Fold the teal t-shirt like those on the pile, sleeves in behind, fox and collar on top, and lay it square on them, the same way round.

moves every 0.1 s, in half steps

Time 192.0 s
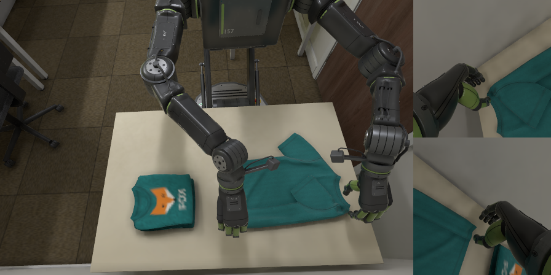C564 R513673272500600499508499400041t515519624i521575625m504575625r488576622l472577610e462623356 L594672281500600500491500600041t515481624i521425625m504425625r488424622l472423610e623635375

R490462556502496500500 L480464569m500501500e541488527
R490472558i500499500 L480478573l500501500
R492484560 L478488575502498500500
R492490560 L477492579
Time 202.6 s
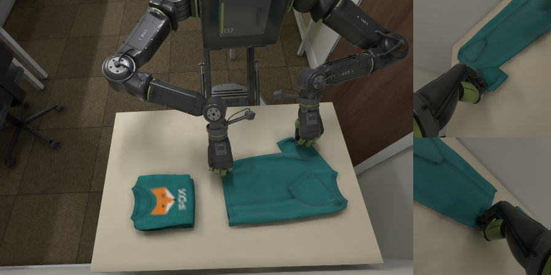C564 R508692315501600499513499401000t514548620i521556625m503555624r488551622l472553609e433631366 L573691339500600500487500599000t514454621i521443624m504444623r488446622l473445610e641646395

Rt507530481
Rm501489495r500499500 Li499522490
Rt507531480i498476488l500499500 Ll500501500
Rm502488494
Lt507467479
hold
R498504502m501488494 L498502502
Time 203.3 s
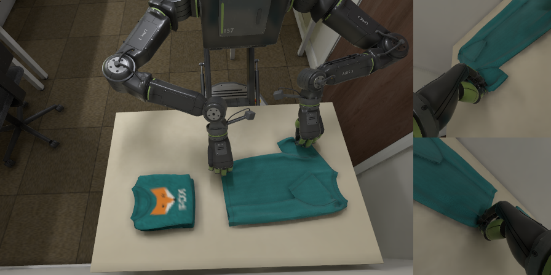C564 R508692315500600499513499401000t514548620i522556625m504555625r488550622l472552609e433631366 L573691339500600499487501599000t514454621i522444625m504443624r488447622l473445610e641646395

R500502502 L498496502i498523489m500511495r500501500
R500496502 L500486498
R498490500 L500474494
R498484498 L500466490l500501500
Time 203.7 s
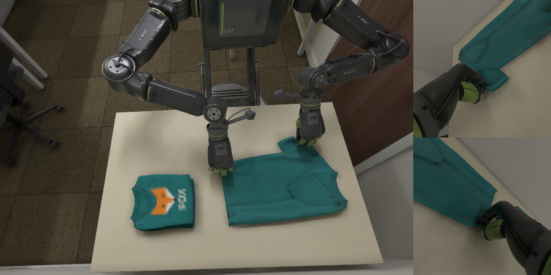C564 R508692315500600500513500401000t514548620i522556625m504556625r488550622l472552609e433630366 L573689338500600500487500599000t514454621i521443625m503443624r488448622l473445610e641645394

R500480498 L500462488
R500480496 L501464484502502498500
R500482494500500502500 L501466480
R500484492504502502500 L503470474504500500500
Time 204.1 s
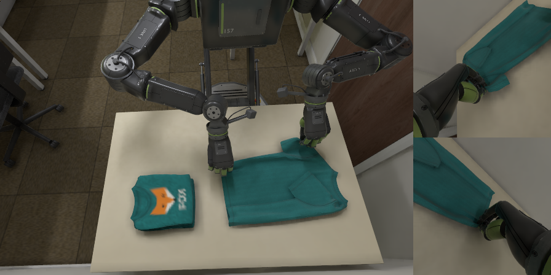C564 R508688314499600500513500401000t514548620i522556625m504556625r488550622l472552609e433628365 L574682334501600501488499599000t514454621i521443625m503443624r488448622l473446610e640642392

R502486490508502500500 L503470470508500502500
R500486486510500500500 L503472464510500502500
R501486484510500500500 L505472456510500500500
R503488482510500502500i497475488 L506478452510500500500
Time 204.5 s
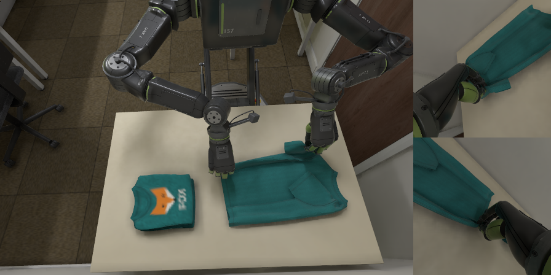C564 R508685311499600507512507401000t514548620i522556625m504556625r488550622l472552609e436626364 L575676326500600508488492599000t514454621i521443625m503443624r488448622l473446610e636639387

R503490482512500502500 L506482452510500500500
R501492482512500500500 L505488454510500500500e479482475
R501496482512500500500r500499500 L505496454510498502500e475490475
R503500482512500502500m500487494 L505504454512498502500e469498473
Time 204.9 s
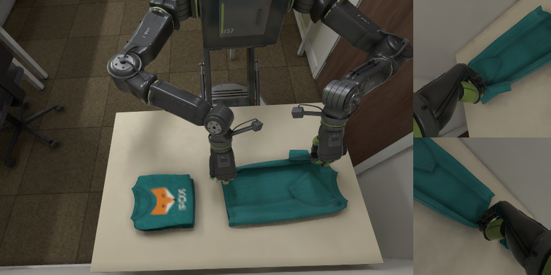C564 R508684307498599517512517402000t514548620i522556625m504556625r488550622l472552609e440625362 L576674315498599517487483598000t514454621i521443625m503443624r488448622l473446610e631636381

R503502482512500502500 L505510454514500502500e467498473
R501502482514500500500t507531480 L506512452512500500500e465496473
R501504482514500500500l500499500 L505516454512500500500
R503504484514500502500t507531480i497475488 L505520462512500500500
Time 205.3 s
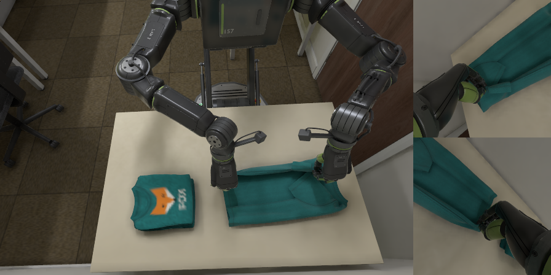C564 R509685303496596527512528405000t514549620i522556626m502555625r488549622l472552609e446626359 L577677305497596528488472595000t514454621i521443625m503443624r488448622l473446610e623636375

R502504486512500502500 L505520466512500500500
R500508488512500500500i497474487 L503524470512500502500
R498510488512500500500m503487493r500499500 L503528472512500502500
R500510490510500502500 L503530478510500500500
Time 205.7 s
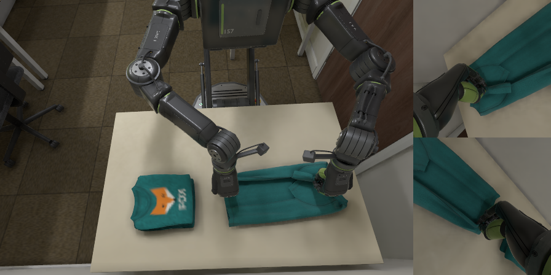C564 R509687300495593537512537408000t514549620i522556626m502555625r488549622l472551609e453627358 L578683298496592538489462592000t514454621i521443625m503443624r488448622l473446610e614636370

R500510492508500502500 L501526484508498500500
R500506496506500500500 L500520490506498500500
R500502498504500500500 L500512494
R498500500 L500506498
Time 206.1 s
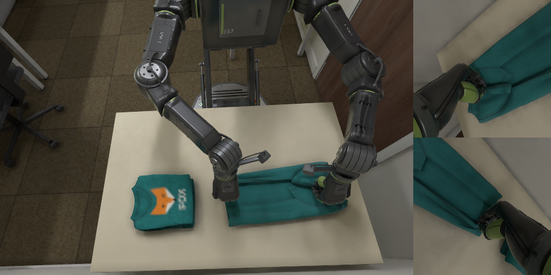C564 R510689298494591542512542410000t514549620i522556626m503555626r488548622l472551609e458628357 L579688295495590542488457590000t514454621i521443625m503443624r488448622l473446610e608637367

L500500502
L500498502500500500500
hold
hold
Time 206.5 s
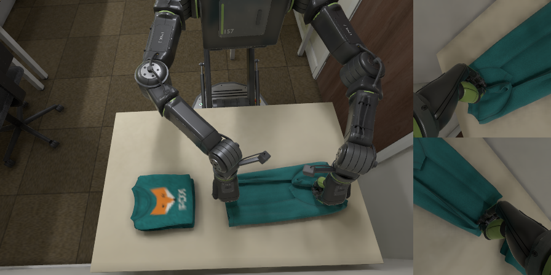C564 R510689298494591542512543410000t514550620i522556626m503555626r488548622l472551609e458628357 L579688295495590542488457590000t514454621i521443625m503443624r488448622l473446610e608637367

hold
hold
R500498502
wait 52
R498496502496500500500t506528482i497476488m502488493r500501500 L498496504498500500500t507469481i499522490m502511496l500499500
R500496504494500500500t504514492i498485493m502494496r499505500l500504501 L498494504494500500500t504483492i500513495m501506498r500497500l500497500
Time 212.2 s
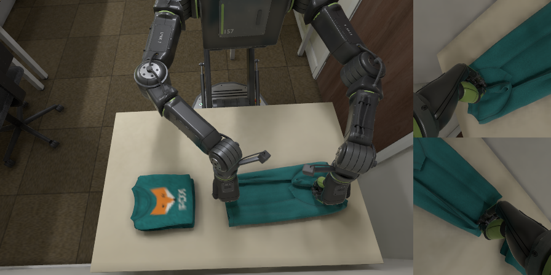C564 R510689298494591541512541410000t514549620i522556626m503555626r488549622l472551609e458628357 L579688295495591541488458590000t514454621i521444625m504443624r488448622l473446610e609637367

R500494504492502498500t502494502i499498498m501501499r500508500l500507501 L500494504492500500500t502502501i500503499m501500500r500494500l500494500
R498494502492502498500t501484504i499504500m500505500r500507499l500510500 L500496502492500500500t501513503i499495500m500495501r500491500l499492500
R498494500492500500500t501481505i499505500m500506500r500509500 L500496502492500500500t501515503i499495500m500495501l500494500
R500494500492500500500t501482503i499506500m500506500r500508500l500507500 L500494502490500498500t501516502i499493500m500494500r500494500l500494500
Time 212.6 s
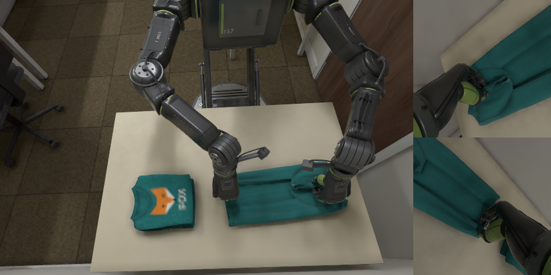C564 R510689298495594535511535407012t515534624i521560626m504561625r487559622l472561609e455627358 L579687295495593535488464593013t515467624i521439625m504439625r488439622l472438610e612638369

R500494500486500498500t500492501r500507500l500506500 L500494500486500498500t500507501i500496501m500496500r500496500l501495500
R500494500482500497500t500497500i500504500m500504500r500505500l500506500 L498494498482502497500t500504500i500495500m500495500r500495500l500494500
R498494498480500497500t500499500i500504500m500503500r500504500l500505500 L500494498480500497500m500497500
R498496494478500497500t500497500i500504500m500504500r500504500l500505500 L500494496480500497500t500503500i500497500m500497500r500496500l500496500
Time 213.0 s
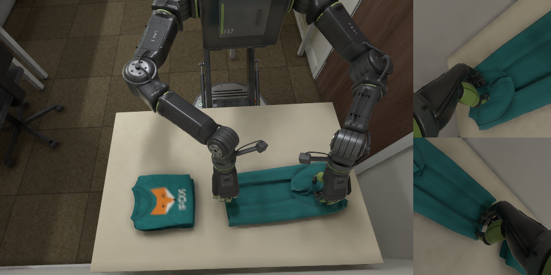C564 R510688297497598522512522403023t515528625i521566625m504566625r487566622l472568609e450627359 L579687293498597522487478597024t515472624i521434625m504434625r488434622l472432610e617639372

R500498492478500497500r500503500 L500496492480500497500t500502500i500498500
R502498490480500497500i500502500m500502500r500503500 L500496488478500497500t500502500i500498500m500498500r500498500l500498500
R500498486480500497500 L501496484478500497500e512502508
R501498482478500497500t500499500i500502500m500501500l500501500 L503498480478500497500t500502500i500498500m500498500r500498500l500498500
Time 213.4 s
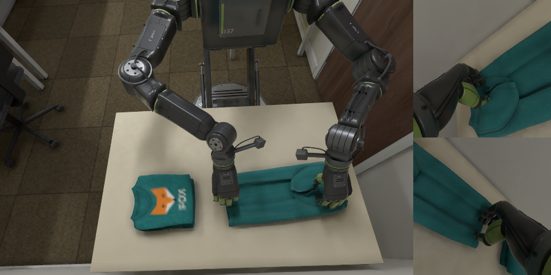C564 R510688293499600506512506401028t515526625i521568625m504568625r487569622l472571609e446627360 L579686289500600506487494599028t515474624i521432625m504432625r488431622l472429610e620641374

R503498482478500497500i500501500m500501500r500501500 L503498482478500497500m500499500
R502498488480500497500t500498500i500502500m500502500r500502500l500502500 L500498486480500497500t500502500i500498500m500498500r500498500l500498500
R498494494484500497500 L500494492484500499500
R498488498488500498500t500497500i500502500m500503500r500502500l500503500 L500488498488500500500t500502500i500498500m500498500r500498500l500498500
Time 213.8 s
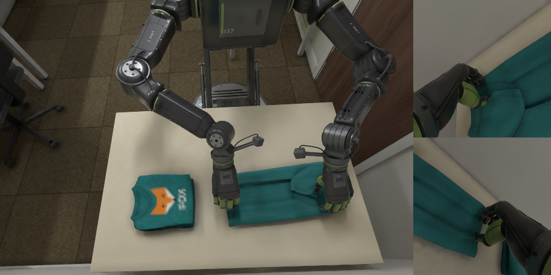C564 R511687289501600492512492401031t515524625i521570625m504570625r487571622l472572609e444629360 L580686286501600493487507599032t515476624i521430625m504430625r488429622l472427610e622642376

R498476500492500500500m500502500 L498478502492500500500t500502500
R498466502492500500500t500497500i500502500m500503500r500502500l500503500 L496468502492500498500t500503500i500498500m500498500r500497500l500497500
R496456502492500498500i500502500 L498458500492500498500m500498500
R496446502494500498500t500497500i500503500m500502500r500503500l500502500 L496450500494500500500t500503500i500497500m500497500r500497500l500497500
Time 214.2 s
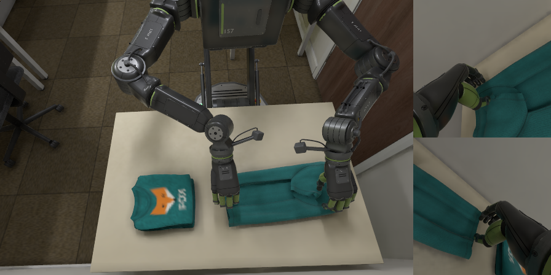C564 R510679289502599486512486402037t515521625i521573625m504573626r487573622l472576609e442626361 L580679285502599487487513598037t515479624i521428625m504427625r488426622l472424610e624641376

R496440502494500500500r500502500 L496444502494500500500i500498500
R498442502494500500500 L496446504494500500500r500499500
R498462502496500500500 L500464502496500500500
L500486502
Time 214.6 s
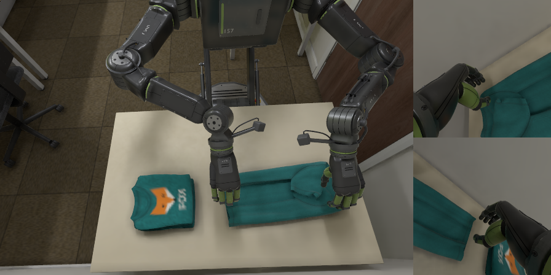C564 R510670289502598483512483402040t515519625i521574625m504574626r487575622l472576609e440621362 L579670285502599483487517598040t515481624i521426625m504425625r488425622l472423610e624638376

R498498502
hold
hold
B500494499
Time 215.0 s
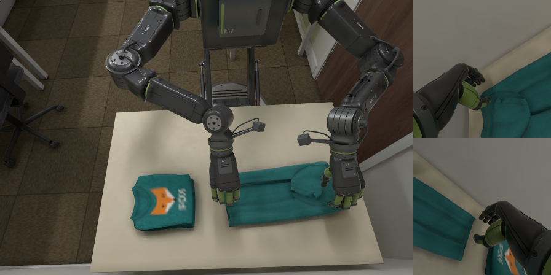C564 R510670289502599483512483402040t515519625i521574625m504574626r487575622l472576609e440621362 L579670285502599483487517598040t515481624i521426625m504425625r488425622l472423610e625638376

B500484498
B501473497
B502463496
L492496500 B502454494
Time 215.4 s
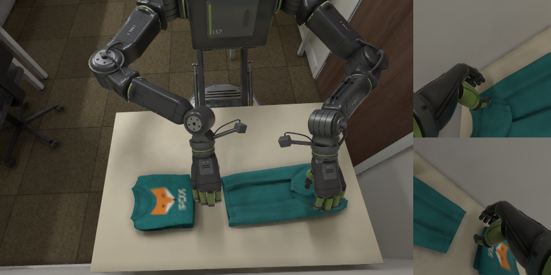C564 R495670288502599483511483402040t515519625i521574625m504574626r487575622l472576609e428621362 L564670284502599483488517598040t515481624i521426625m504425625r488425622l472423610e613638374

B501447493
B501441493
B502437493
B502436492
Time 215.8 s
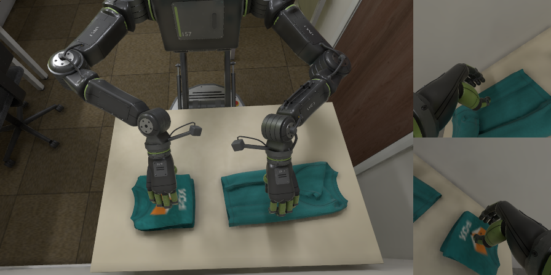C564 R465670287501599483509483402040t515519625i521574625m504574626r487575622l472576609e401621362 L533670281501599483491517598040t515481624i521426625m504425625r488425622l472423610e586638371

B501436492
B501438492
B502442493
B502448494
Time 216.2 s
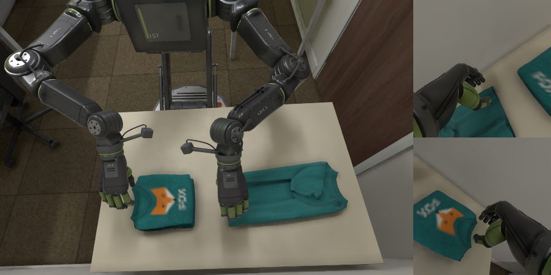C564 R434670287501599483506483402040t515519625i521574625m504574626r487575622l472576609e372621363 L502670279501599483493517598040t515481624i521426625m504425625r488425622l472423610e557638368

B501456495
B501465496
B501475497
B500486498
